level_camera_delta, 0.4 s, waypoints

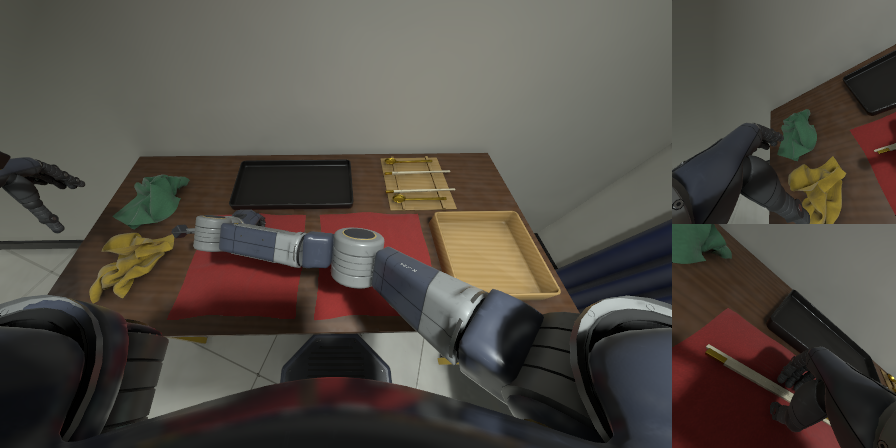R -271 609 348, 0 100 0, -1 0 100, 29, tips 15 25 124, 21 68 125, 4 69 125, -12 69 122, -28 71 109. L -546 361 280, 0 100 0, 29 0 -96, 96, tips 15 12 123, 21 -106 124, 4 -106 125, -13 -107 122, -28 -104 102. Base. Head 0 57. Camera 624, 0 84 54, 100 0 0

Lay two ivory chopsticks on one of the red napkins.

R503476503500499500504t500499500i500502501m500500500r500500500l500500500 L500500501500502500500 B500500500
